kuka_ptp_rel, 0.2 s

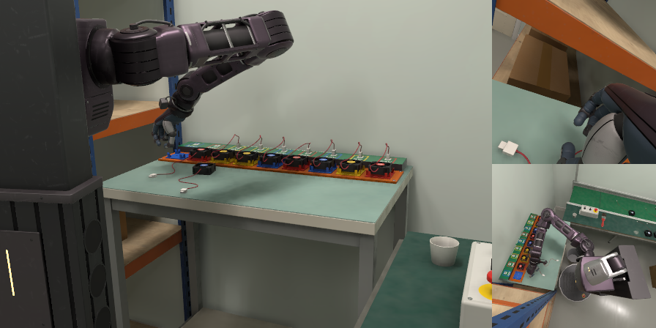R joints 101 48 -125 122 65 -25 36, 421 -57 68, -8 11 -99, 60 80 4, 13, tips 14 21 91, 14 57 91, 5 37 62, -8 34 56, -18 33 50. Torso joints 620. Base. Camera -884 -584 379, 94 22 -25, 22 -98 -3

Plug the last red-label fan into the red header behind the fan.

PTP_REL {A1 -5.06, A2 0.36, A3 2.64, A4 0.34, A5 -0.93, A6 -0.24, A7 -4.10}
SET_torso({t1 2.7})
